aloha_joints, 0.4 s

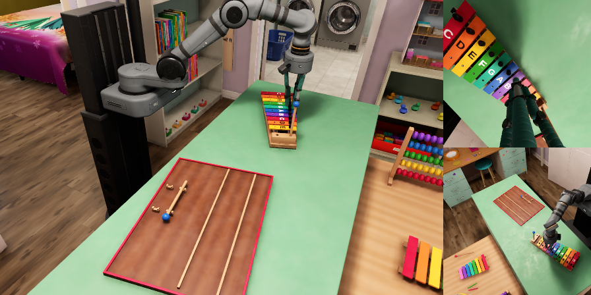R joints -11 -14 41 65 -25 87 -112, 624 221 97, 1 1 -100, 93 37 1, 22. Torso joints 703. Base. Camera 874 -888 665, -36 73 -58, 89 46 2
[-0.190, -0.244, 0.724, 1.127, -0.443, 1.525, -1.963, 0.18, 0.703, 0.000, 0.000, 0.000]

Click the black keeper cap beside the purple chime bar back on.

[-0.194, -0.249, 0.728, 1.138, -0.445, 1.507, -1.945, 0.18, 0.703, 0.000, 0.000, 0.000]
